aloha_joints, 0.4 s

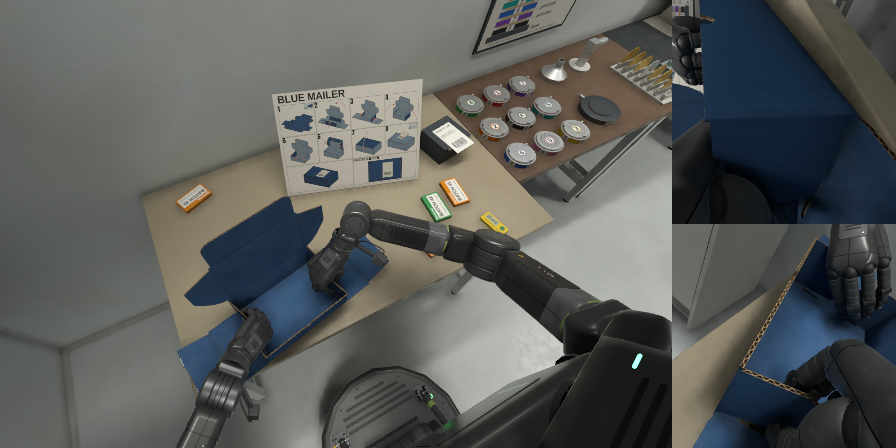R joints 55 13 -62 73 83 -75 -54, 439 37 22, -10 -2 -99, -21 98 0, 0, tips 15 39 123, 25 49 124, 4 53 125, -12 48 121, -27 49 110. L joints 14 65 -43 115 41 -22 -43, 443 258 21, 69 14 -71, -20 98 0, 0, tips 8 -42 122, 18 -55 125, 4 -53 126, -13 -52 123, -28 -52 109. Torso joints 279. Base. Camera 156 176 885, 45 -24 -86, -45 -89 1
[0.253, 1.134, -0.742, 2.006, 0.714, -0.375, -0.746, 0.00, 0.008, -0.042, 0.122, 0.018, -0.055, 0.125, 0.004, -0.053, 0.126, -0.013, -0.052, 0.123, -0.028, -0.052, 0.109, 0.967, 0.224, -1.087, 1.267, 1.453, -1.313, -0.942, 0.00, 0.015, 0.039, 0.123, 0.025, 0.049, 0.124, 0.004, 0.053, 0.125, -0.012, 0.048, 0.121, -0.027, 0.049, 0.110, 0.279, 0.000, 0.000, 0.000]

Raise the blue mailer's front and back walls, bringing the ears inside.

[0.261, 1.130, -0.779, 1.973, 0.742, -0.353, -0.764, 0.00, 0.019, -0.071, 0.107, 0.019, -0.038, 0.118, 0.005, -0.043, 0.120, -0.012, -0.045, 0.120, -0.027, -0.048, 0.109, 0.959, 0.226, -1.092, 1.269, 1.447, -1.307, -0.944, 0.00, 0.028, 0.066, 0.110, 0.019, 0.035, 0.117, 0.006, 0.034, 0.113, -0.012, 0.047, 0.121, -0.027, 0.049, 0.109, 0.278, 0.000, 0.000, 0.000]
